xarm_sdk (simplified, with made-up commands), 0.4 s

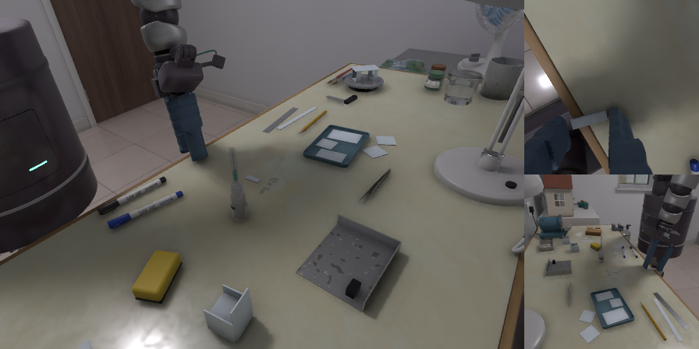R 238 291 762, 21 -6 -98, 94 -28 22, 48. Camera 743 -84 1127, -53 62 -58, 78 62 -5
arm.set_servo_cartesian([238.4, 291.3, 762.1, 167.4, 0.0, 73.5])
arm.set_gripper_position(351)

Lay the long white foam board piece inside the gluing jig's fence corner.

arm.set_servo_cartesian([236.0, 291.1, 761.5, 167.4, 0.1, 73.6])
arm.set_gripper_position(307)
